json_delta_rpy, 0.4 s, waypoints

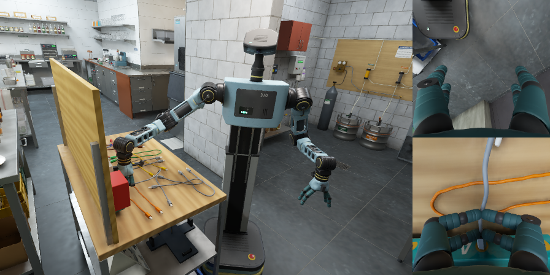R 351 -590 885, 3 -4 -100, 78 63 0, 0, tips 19 -6 108, 19 7 109, -19 8 108, -19 -9 109. L 268 343 834, 0 0 -100, 0 100 0, 112, tips 19 66 131, 19 -66 131, -19 -66 131, -19 66 131. Base. Camera 1217 -184 1540, -92 -4 -39, -6 100 5

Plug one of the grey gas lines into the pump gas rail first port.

{"right": {"position": {"x": 2.3, "y": -2.3, "z": -3.0}, "thumb": {"thumb_x": 0.0, "thumb_y": 13.5, "thumb_z": -13.2}, "index": {"index_x": 0.0, "index_y": -20.0, "index_z": -21.1}, "middle": {"middle_x": 0.0, "middle_y": -20.7, "middle_z": -21.6}, "ring": {"ring_x": 0.0, "ring_y": 21.4, "ring_z": -21.7}}, "left": {"position": {"x": 2.6, "y": -3.1, "z": 0.6}, "rotation": {"roll": 0.2, "pitch": 0.1, "yaw": 0.0}, "thumb": {"thumb_x": 0.0, "thumb_y": 0.1, "thumb_z": 0.0}, "ring": {"ring_x": 0.0, "ring_y": 0.1, "ring_z": -0.1}}, "base": {"forward": 0.4, "left": -0.5, "turn_left": 0.0}}
